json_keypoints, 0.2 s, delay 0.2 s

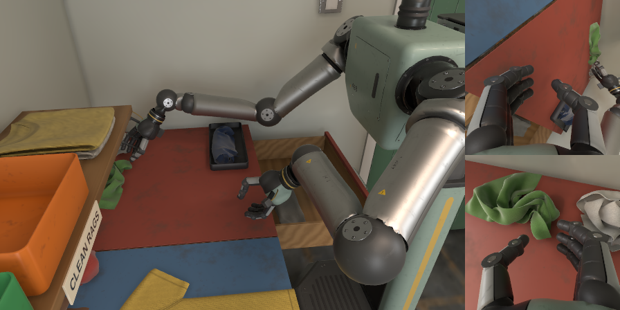R 824 -272 857, 63 22 -75, 34 -94 1, 46, tips 0 -32 145, 23 32 146, 0 31 146, -23 32 147. L 442 59 873, 64 -30 -70, 56 -45 70, 29, tips 0 24 145, 23 -23 147, 0 -23 147, -23 -22 147. Base. Camera 529 796 1511, -5 -84 -54, -100 8 -3
{"right": {"points": [748.7, -298.4, 946.1, 812.9, -241.0, 856.3, 835.1, -302.8, 856.7], "thumb": [0.0, -32.0, 144.7], "index": [23.0, 32.1, 146.4], "middle": [0.0, 31.4, 146.4], "ring": [-23.0, 32.1, 146.6]}, "left": {"points": [365.1, 95.6, 957.5, 455.8, 48.2, 890.2, 428.5, 70.3, 855.7], "thumb": [0.0, 24.4, 145.2], "index": [23.0, -22.9, 146.8], "middle": [0.0, -22.5, 146.7], "ring": [-23.0, -22.5, 146.9]}, "base": [0.0, 0.0, 0.000]}

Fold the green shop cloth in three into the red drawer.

{"right": {"points": [765.5, -298.1, 933.0, 826.0, -241.5, 840.9, 848.9, -298.9, 841.3], "thumb": [0.0, -30.5, 144.5], "index": [23.0, 30.3, 146.3], "middle": [0.0, 29.6, 146.5], "ring": [-23.0, 30.2, 146.5]}, "left": {"points": [365.1, 95.7, 957.4, 455.9, 48.2, 890.2, 428.4, 70.4, 855.6], "thumb": [0.0, 24.1, 145.1], "index": [23.0, -22.4, 146.7], "middle": [0.0, -22.6, 146.6], "ring": [-23.0, -22.6, 146.9]}, "base": [-0.1, 0.0, 0.000]}
